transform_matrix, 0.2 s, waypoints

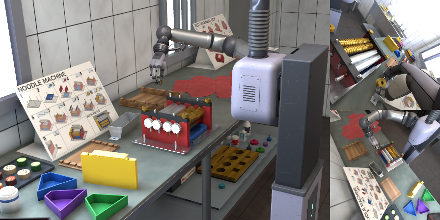R 505 -111 185, 0 0 -100, -15 99 0, 18, tips 11 24 104, 20 55 105, 5 55 105, -9 36 47. Base. Camera -436 1385 714, 49 -80 -35, -86 -51 -3
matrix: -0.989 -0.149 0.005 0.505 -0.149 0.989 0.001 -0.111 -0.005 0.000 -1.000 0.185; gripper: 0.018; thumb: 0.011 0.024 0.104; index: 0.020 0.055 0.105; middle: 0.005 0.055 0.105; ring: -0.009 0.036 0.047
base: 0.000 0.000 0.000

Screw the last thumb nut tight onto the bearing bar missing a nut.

matrix: -0.931 -0.364 -0.005 0.478 -0.364 0.931 -0.002 -0.116 0.005 0.000 -1.000 0.183; gripper: 0.004; thumb: 0.013 0.039 0.100; index: 0.018 0.047 0.103; middle: 0.005 0.048 0.102
